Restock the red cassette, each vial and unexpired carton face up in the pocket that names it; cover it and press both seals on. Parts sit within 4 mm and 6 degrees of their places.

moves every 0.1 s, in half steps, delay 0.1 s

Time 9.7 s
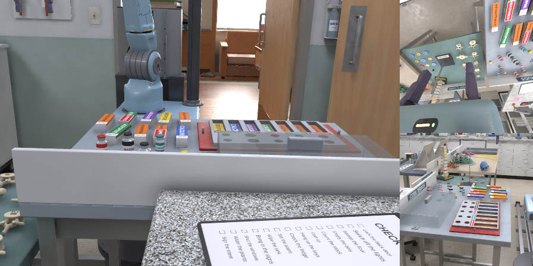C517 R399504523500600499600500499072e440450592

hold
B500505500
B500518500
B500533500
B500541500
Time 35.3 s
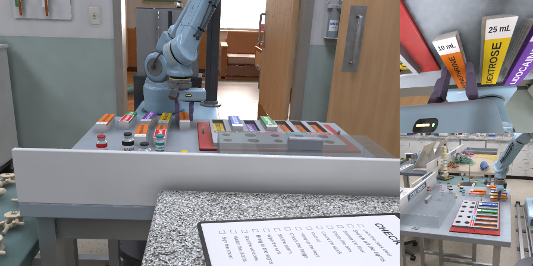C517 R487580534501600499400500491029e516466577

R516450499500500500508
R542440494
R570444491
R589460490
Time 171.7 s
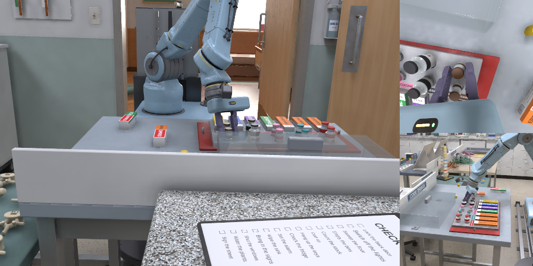C517 R518575483516591461407501462027e518475562

R511426484500504500500
R519422467500508500500
R534434443500516500500
R549458424500520500500
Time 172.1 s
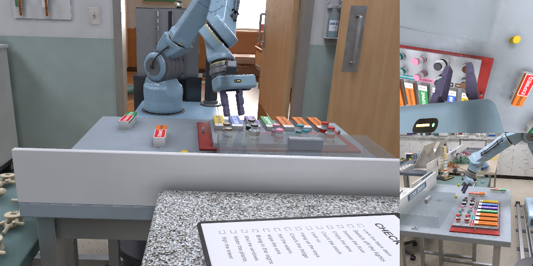C517 R521559478515590460406501467027e519472568

R558476412498522500500
R556488412498522500500
R558498410498524500500
R554502410496524500500
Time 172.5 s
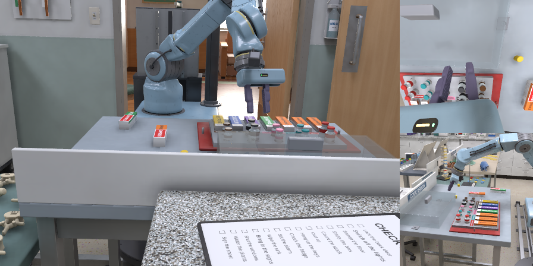C517 R534554459508590458402501483027e529485561

R551504418496520500500
R545508428498518498500
R534514443498514498500
R524514459498510498500
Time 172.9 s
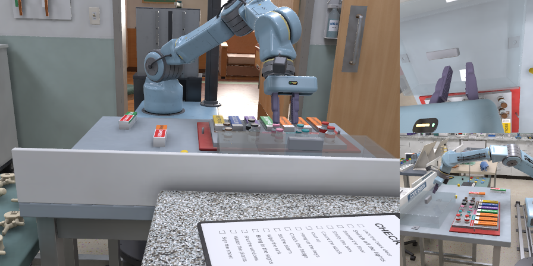C517 R544555442501590456400501498027e532503547

R513508479
R504504492
hold
R502500500500500500500
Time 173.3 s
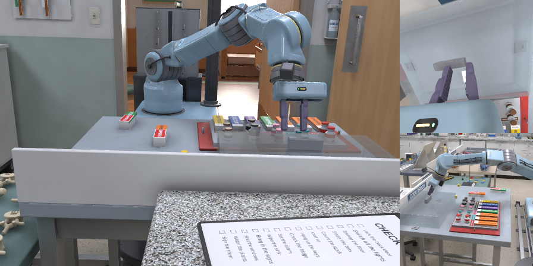C517 R547557438501590455400501501027e530510541

hold
hold
R498500500500500500540
R500500500500500500540
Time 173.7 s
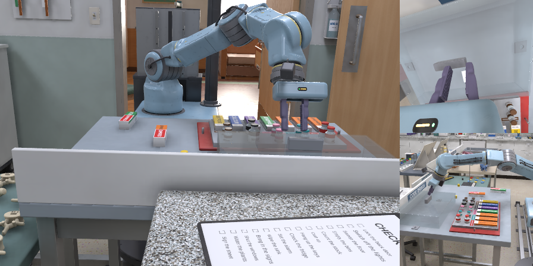C517 R547557438501590456400501501027e530510541

R500500500500500500540
R500500500500500500535
hold
hold
